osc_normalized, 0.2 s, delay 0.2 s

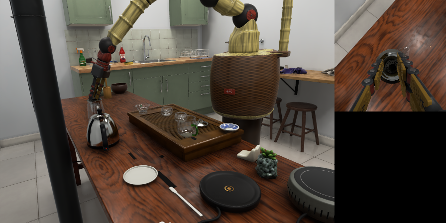R 642 -575 894, 15 -41 -90, -93 -36 1, 30. Base. Camera 1308 469 1144, -74 -60 -29, -62 78 -4

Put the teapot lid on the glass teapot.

[-0.019, 0.082, 0.127, 0.004, 0.004, 0.056, 0.55, 0.000, 0.000, 0.000]
